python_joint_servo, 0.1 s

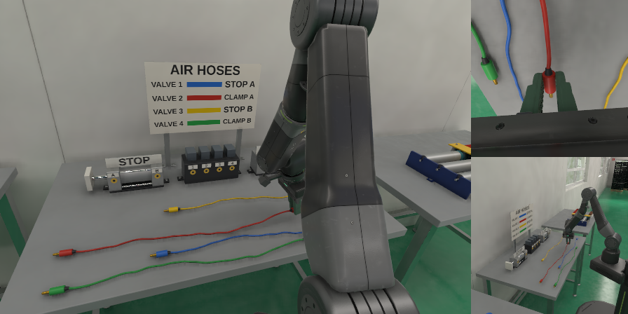R joints -19 42 105 -28 33 103, 515 32 901, 13 -23 -97, 87 49 0, 15. Torso joints 498. Base. Camera -175 147 1423, 87 11 -47, 16 -98 7
arm.servo_j([-0.324, 0.735, 1.836, -0.487, 0.574, 1.793])
arm.gripper.move(0.015)
torso.move(0.498)
base.move(0.000, 0.000, 0.000)

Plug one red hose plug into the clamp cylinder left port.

arm.servo_j([-0.329, 0.671, 1.779, -0.418, 0.652, 1.586])
arm.gripper.move(0.000)
